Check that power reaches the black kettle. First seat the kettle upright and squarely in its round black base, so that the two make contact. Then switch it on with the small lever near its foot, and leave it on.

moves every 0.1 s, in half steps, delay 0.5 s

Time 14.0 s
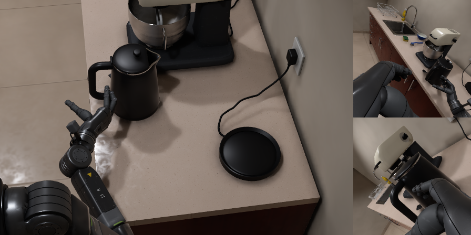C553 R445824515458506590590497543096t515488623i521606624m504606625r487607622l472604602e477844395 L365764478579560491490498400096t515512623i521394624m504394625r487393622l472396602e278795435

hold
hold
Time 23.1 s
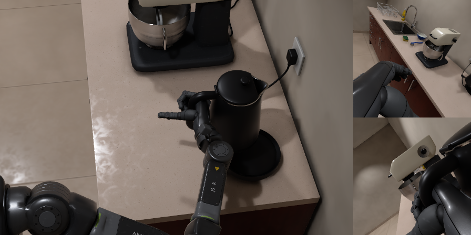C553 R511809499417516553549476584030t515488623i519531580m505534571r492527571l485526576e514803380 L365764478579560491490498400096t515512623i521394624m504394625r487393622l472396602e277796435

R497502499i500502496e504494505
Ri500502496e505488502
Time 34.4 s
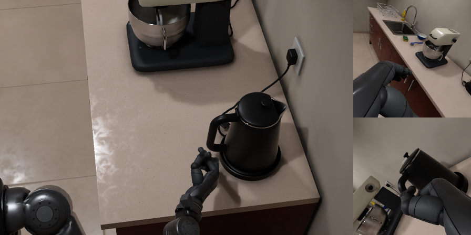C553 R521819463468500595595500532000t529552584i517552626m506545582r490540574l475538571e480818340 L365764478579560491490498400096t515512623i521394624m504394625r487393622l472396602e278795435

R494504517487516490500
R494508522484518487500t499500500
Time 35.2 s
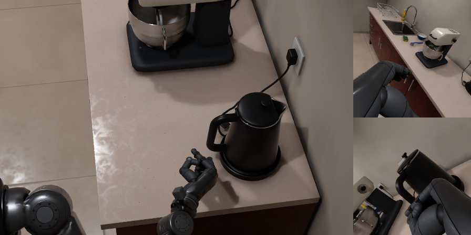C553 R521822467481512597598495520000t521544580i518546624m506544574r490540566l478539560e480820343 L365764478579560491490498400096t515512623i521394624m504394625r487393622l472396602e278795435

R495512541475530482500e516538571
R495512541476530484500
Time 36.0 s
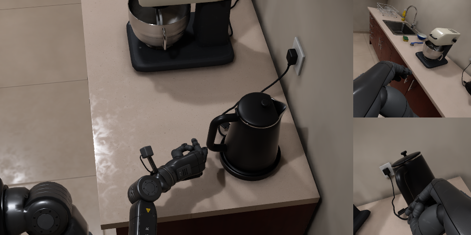C553 R521829481523541588596473487000t521544580i518548624m506544574r490540566l478539560e484834366 L365764478579560491490498400096t515512623i521394624m504394625r487393622l472396602e278795435

R504506559473528487500
R508504562471528488500
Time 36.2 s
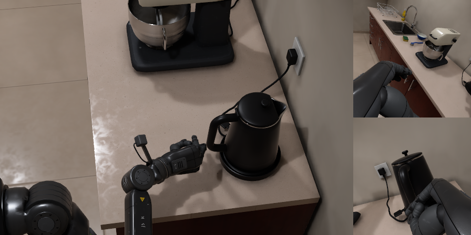C553 R521830484531546583593469483000t521544580i518548624m506544574r490540566l478539560e484837375 L365764478579560491490498400096t515512623i521394624m504394625r487393622l472396602e278795435

R514502561469526489500
R519502563470526490500
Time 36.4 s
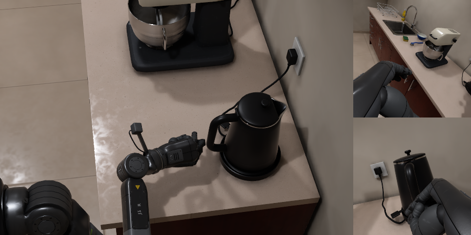C553 R521831489541551575590462477000t521544580i518548624m506544574r490540566l478539560e484839385 L365764478579560491490498400096t515512623i521394624m504394625r487393622l472396602e278795435

R530500557470526490500
R538500551470526490500
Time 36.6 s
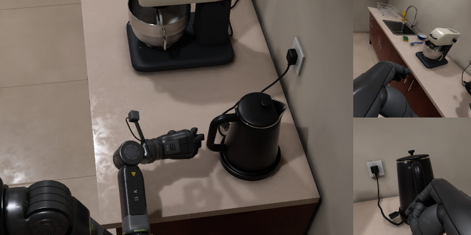C553 R522832494550555567585456472000t521544580i518548624m506544574r490540566l478539560e484840396 L365764478579560491490498400096t515512623i521394624m504394625r487393622l472396602e278795435

R549502536471524492500
R555506525474522493500e504464568
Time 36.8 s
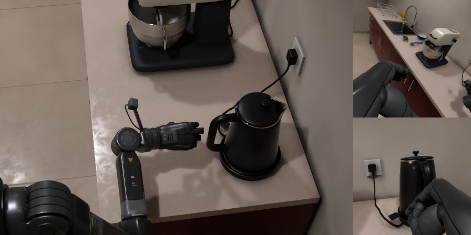C553 R523833499558559556581450469000t521544580i518548624m506544574r490540566l478539560e482839408 L365764478579560491490498400096t515512623i521394624m504394625r487393622l472396602e278795435

R557516512477520496500
R552528505483516496500
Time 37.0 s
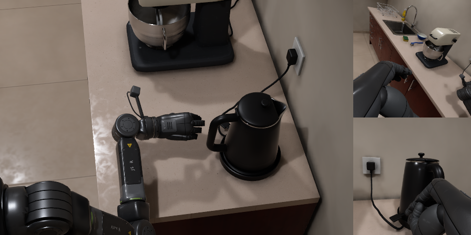C553 R526833505565562544576444467000t521544580i518548624m506544574r490540566l478539560e480838418 L365764478579560491490498400096t515512623i521394624m504394625r487393622l472396602e278795435

R537536500490508497500
R523536499
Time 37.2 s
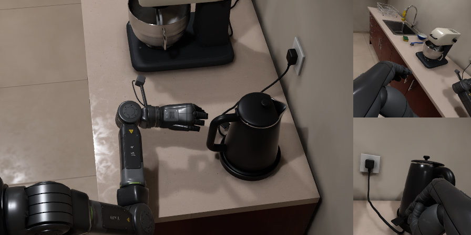C553 R530834510570564532571438467000t521544580i518548624m506544574r490540566l478539560e479834427 L365764478579560491490498400096t515512623i521394624m504394625r487393622l472396602e278795435

R511524500
hold
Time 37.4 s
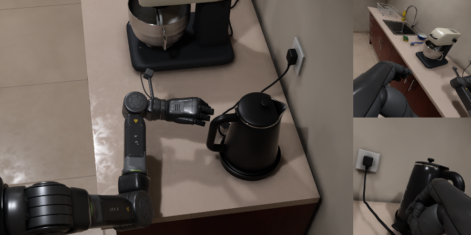C553 R536835512573565521568434468000t521544580i518548624m506544574r490540566l478539560e480831432 L365764478579560491490498400096t515512623i521394624m504394625r487393622l472396602e278796435

hold
hold
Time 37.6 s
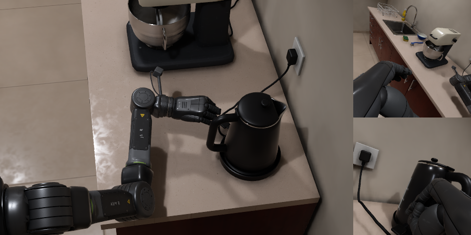C553 R541838512575565513565431468000t521544580i518548624m506544574r490540566l478539560e480829435 L365764478579560491490498400096t515512623i521394624m504394625r487393622l472396602e278795435

hold
R497508497
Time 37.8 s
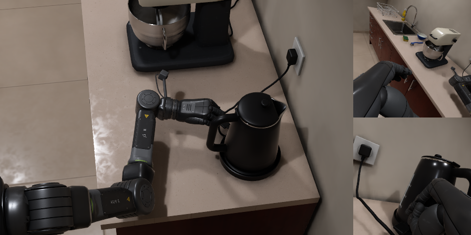C553 R543842512575565512565431468000t521544580i518548624m506544574r490540566l478539560e480829435 L365764478579560491490498400096t515512623i521394624m504394625r487393622l472396602e278795435

R497518497
R498524496
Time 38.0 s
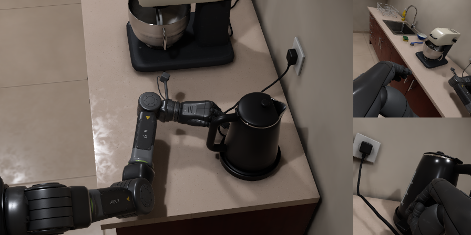C553 R544843512575565513565431468000t521544580i518548624m506544574r490540566l478539560e479829435 L365764478579560491490498400096t515512623i521394624m504394625r487393622l472396602e278795435

R499520498
R499518498
R497516499
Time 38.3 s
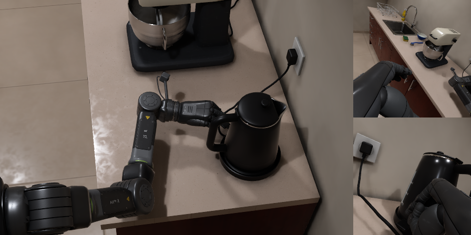C553 R543843512575565513565431468000t521544580i518548624m506544574r490540566l478539560e479829435 L365764478579560491490498400096t515512623i521394624m504394625r487393622l472396602e278795435

R498514496
R498516496
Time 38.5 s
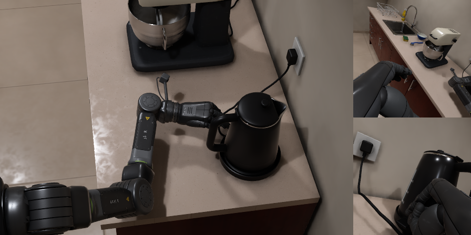C553 R543846512575565513565431468000t521544580i518548624m506544574r490540566l478539560e479830435 L365764478579560491490498400096t515512623i521394624m504394625r487393622l472396602e278795435

Ri499499500
hold
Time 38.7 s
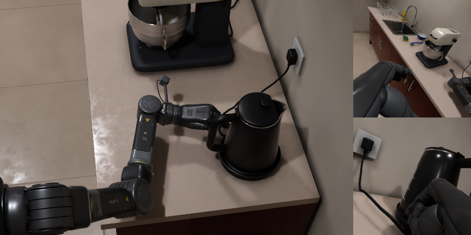C553 R543847512575565513565431468000t521544580i518548624m506544574r490540566l478539560e478830436 L365764478579560491490498400096t515512623i521394624m504394625r487393622l472396602e278795435

hold
hold
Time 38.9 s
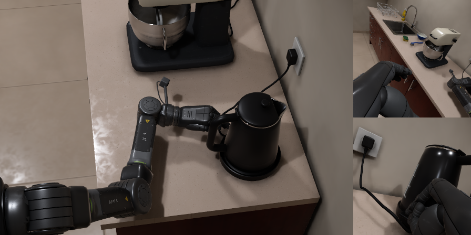C553 R543848512575565513565431468000t521544580i518549625m506544574r490540566l478539560e478830436 L365764478579560491490498400096t515512623i521394624m504394625r487393622l472396602e278795435

R498480496i500498499
R497460499
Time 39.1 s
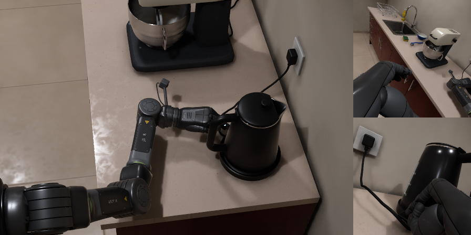C553 R543850512575565513565431468000t521544580i518548625m506544574r490540566l478539560e477830436 L365764478579560491490498400096t515512623i521394624m504394625r487393622l472396602e278795435

R484446504i500499500
R468446511i500501501
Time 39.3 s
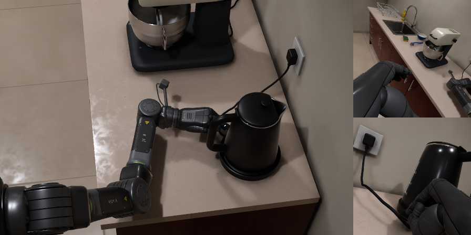C553 R543850512575565513565431468000t521544580i517549625m506544574r490540566l478539560e477830436 L365764478579560491490498400096t515512623i521394624m504394625r487393622l472396602e278795435

R447444519i500500501
R435444526
R430446529
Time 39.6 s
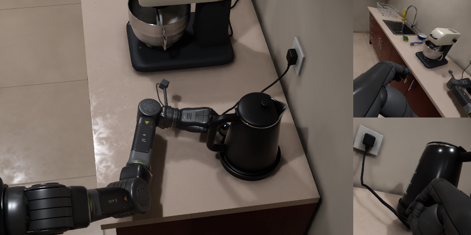C553 R543847512575565513565431468000t521544580i517547624m506544574r490540566l478539560e478830435 L365764478579560491490498400096t515512623i521394624m504394625r487393622l472396602e278795435

R431450528i500499500
R442458521
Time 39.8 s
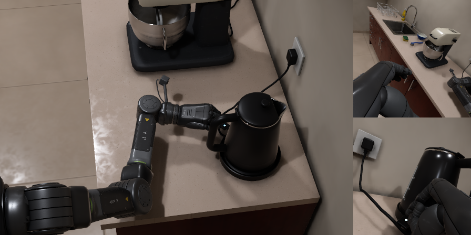C553 R541843513575565513565431468000t521544580i517548625m506544574r490540566l478539560e478830436 L365764478579560491490498400096t515512623i521394624m504394625r487393622l472396602e278795436

R453466517i500499500
R471480509i500501500
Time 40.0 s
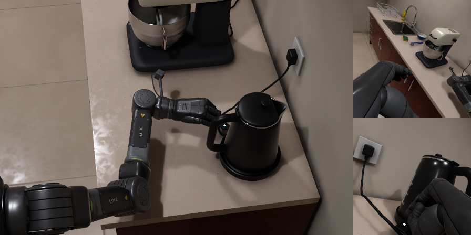C553 R537839515575565513565431468000t521544580i517547624m506544574r490540566l478539560e476829438 L365764478579560491490498400096t515512623i521394624m504394625r487393622l472396602e278795435

hold
hold
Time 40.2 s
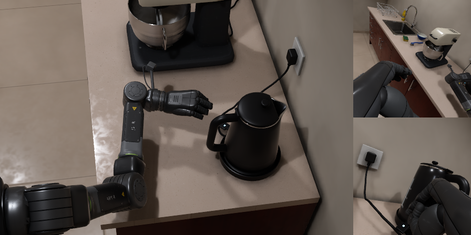C553 R528833519575565513565431468000t521544580i517547624m506544574r490540566l478539560e473829442 L365764478579560491490498400096t515512623i521394624m504394625r487393622l472396602e278795435

hold
Ri500502501
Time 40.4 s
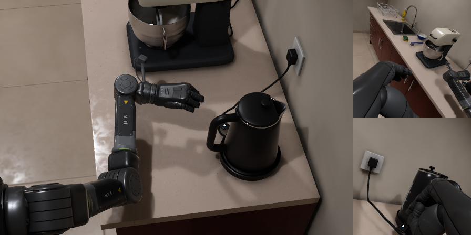C553 R524830520575565513565431468000t521544580i517547624m506544574r490540566l478539560e470828444 L365764478579560491490498400096t515512623i521394624m504394625r487393622l472396602e278795435

hold
Rt500501508i499510503m500500504r500500501
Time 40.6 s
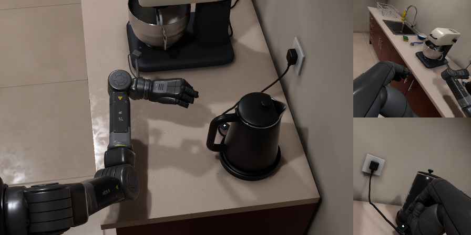C553 R522829521575565513565431468000t521544580i518546624m506544574r490540566l478539560e470828445 L365764478579560491490498400096t515512623i521394624m504394625r487393622l472396602e278795435

Rt498492529i499526505m499501520r500498513l501498505
Rt496468542i501544502m498522541r499510539l501500526
Rt495450534i503543499m498555544r497546553l497525546
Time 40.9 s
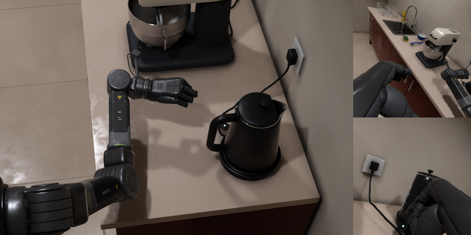C553 R522829521575565513565431468000t521544580i518545624m506544574r490540566l478539560e470828445 L365764478579560491490498400096t515512623i521394624m504394625r487393622l472396602e278795435

Rt496453515i502533496m499553529r498564540l493555540
Ri503520495m500539509r499555516l494561516
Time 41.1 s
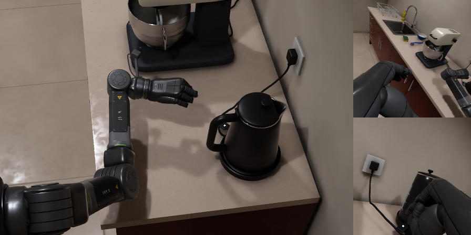C553 R522829521575565513565431468000t521544582i518549625m506544575r490540566l478539560e470828445 L365764478579560491490498400096t515512623i521394624m504394625r487393622l472396602e278795435

Rt499488497m500518500r500524500l498537498
Rr500510498l501515495
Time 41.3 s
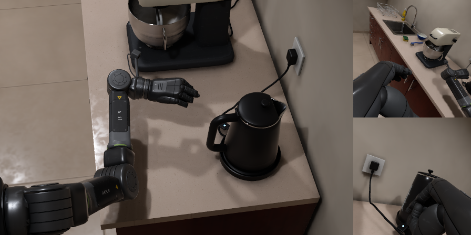C553 R522829521575565513565431468000t520542599i517564628m505543588r490538574l478537563e470828445 L365764478579560491490498400096t515512623i521394624m504394625r487393622l472396602e278795435

Rl501506497
Rl500505498
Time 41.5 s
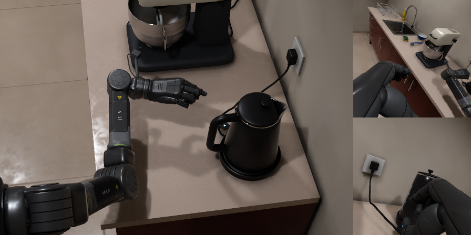C553 R522829521575565513565431468078t516499626i519596627m504589625r488578622l474561607e470828445 L365764478579560491490498400096t515512623i521394624m504394625r487393622l472396602e278795435

Rl499503498
Rl499504498
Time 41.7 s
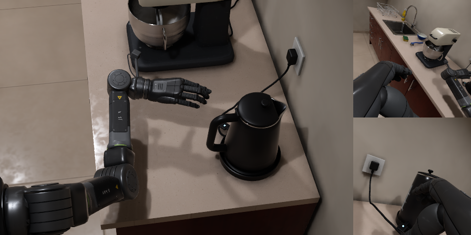C553 R522829521575565513565431468096t515490624i521604624m504603626r488602623l472596606e470828445 L365764478579560491490498400096t515512623i521394624m504394625r487393622l472396602e278795435

hold
hold
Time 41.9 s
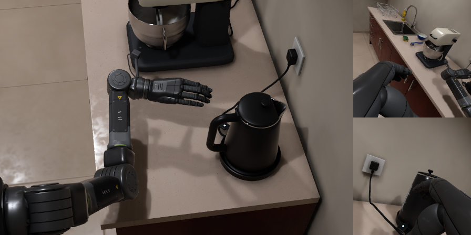C553 R522829521575565513565431468096t515488623i521606624m504606625r488604622l472600605e470828445 L365764478579560491490498400096t515512623i521394624m504394625r487393622l472396602e278795435

hold
hold
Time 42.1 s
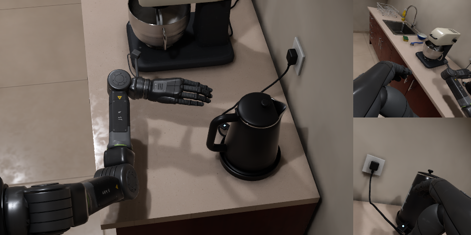C553 R522829521575565513565431468096t515488623i521606624m504606625r488606621l472601604e470828445 L365764478579560491490498400096t515512623i521394624m504394625r487393622l472396602e278795435

hold
hold
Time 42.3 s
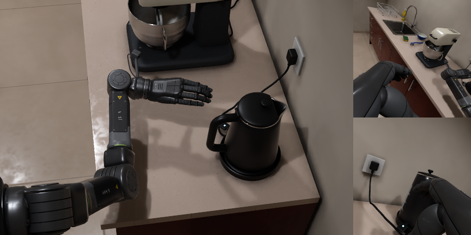C553 R522829521575565513565431468096t515488623i521606624m504606625r488606621l472604603e470828445 L365764478579560491490498400096t515512623i521394624m504394625r487393622l472396602e278795435

hold
hold
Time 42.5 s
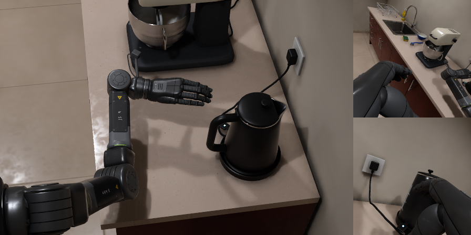C553 R522829521575565513565431468096t515488623i521606624m504606625r488606621l472604602e470828445 L365764478579560491490498400096t515512623i521394624m504394625r487393622l472396602e278795435

hold
hold
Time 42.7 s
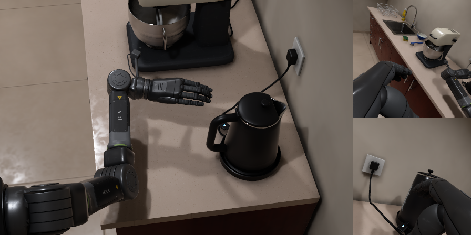C553 R522829521575565513565431468096t515488623i521606624m504606625r488606621l472604602e470828445 L365764478579560491490498400096t515512623i521394624m504394625r487393622l472396602e278795435

hold
hold
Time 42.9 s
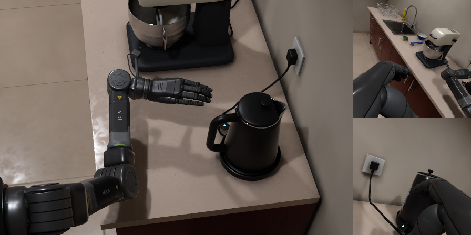C553 R522829521575565513565431468096t515488623i521606624m504606625r488606621l472604602e470828445 L365764478579560491490498400096t515512623i521394624m504394625r487393622l472396602e278795435

hold
hold
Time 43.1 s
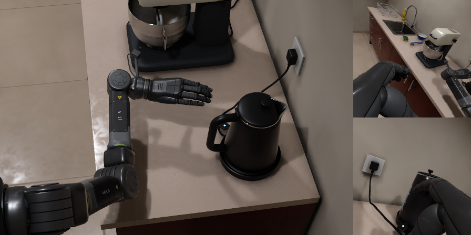C553 R522829521575565513565431468096t515488623i521606624m504606625r488606621l472604602e470828445 L365764478579560491490498400096t515512623i521394624m504394625r487393622l472396602e278795435

done
